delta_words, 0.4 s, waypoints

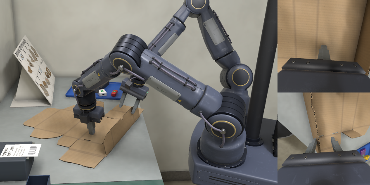R -27 559 1270, -28 95 10, -90 -30 33, 50. L -165 615 1151, 8 96 25, 94 1 -34, 0. Base. Camera 632, 1 36 93, 100 -4 0

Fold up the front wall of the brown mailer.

R left 28 down 28 away 10 tipleft 1 close 1 L right 1 down 15 near 1 tipaway 0 B500500500
